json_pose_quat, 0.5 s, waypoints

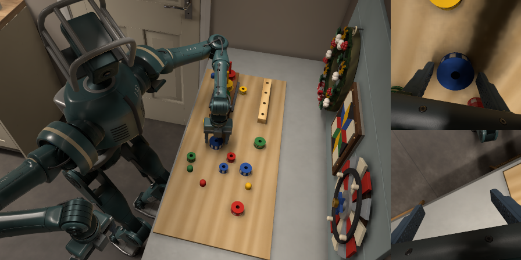R 291 -389 240, 0 0 -100, 0 100 0, 110. L 352 234 40, -1 0 -100, 91 42 0, 71. Base. Camera 660 -532 1121, -30 56 -78, 88 48 0
{"right": {"position": [0.291, -0.389, 0.240], "rotation": [0.000, 0.000, 1.000, 0.000], "gripper": 0.110}, "left": {"position": [0.352, 0.234, 0.040], "rotation": [0.003, -0.536, -0.844, 0.000], "gripper": 0.071}, "base": [0.000, 0.000, 0.000]}

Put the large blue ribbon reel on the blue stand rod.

{"left": {"position": [0.352, 0.234, 0.042], "gripper": 0.046}}
